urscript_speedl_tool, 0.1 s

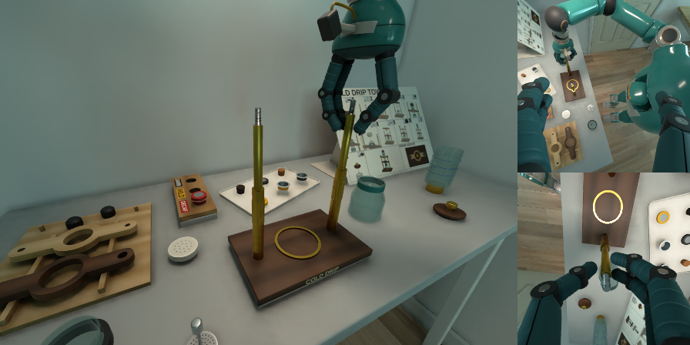R 141 61 327, 0 100 0, -56 0 83, 16, tips 0 -17 145, 12 16 146, -12 17 147. L -125 -328 164, 69 72 -6, 9 -17 -98, 126, tips 0 75 145, 12 -74 147, -12 -74 147. Base. Head -9 24. Camera 1053, 0 41 91, 100 0 0

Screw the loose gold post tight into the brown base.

speedl(in_tool([-0.006, 0.000, 0.002, 0.00, -0.01, -2.05]), a=5) # right
rq_move(222) # right
set_thumb([0.000, 0.000, 0.000]) # right
set_index([0.000, 0.000, 0.000]) # right
set_middle([0.000, 0.000, 0.000]) # right
speedl(in_tool([0.000, 0.000, 0.000, 0.00, 0.00, 0.00]), a=5) # left
rq_move(0) # left
set_thumb([0.000, 0.000, 0.000]) # left
set_index([0.000, 0.000, 0.000]) # left
set_middle([0.000, 0.000, 0.000]) # left
set_base([0.000, 0.000, 0.00])
set_head([0.00, 0.00])
